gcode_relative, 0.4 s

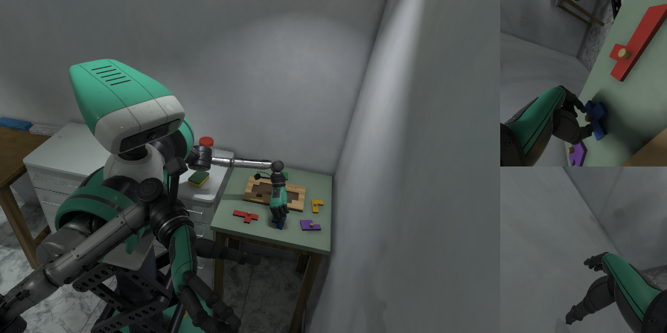R 405 -414 651, 97 -11 -23, -9 -99 8, 96, tips 15 -12 123, 21 106 124, 4 106 125, -13 107 122, -28 104 102. L 464 367 31, 46 -8 -89, 18 98 0, 15, tips 15 -26 124, 15 -68 125, 6 -43 74, -10 -40 66, -21 -39 59. Base. Camera 431 -705 1097, -9 79 -61, 98 18 8

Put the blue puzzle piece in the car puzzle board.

T2 G91 G1 X0.2 Y-0.1 Z-0.5 A0.0 B0.0 C0.0 S6.1
T2 M100 (thumb) 0.0 -5.7 0.0
T2 M100 (index) 0.1 8.1 0.4
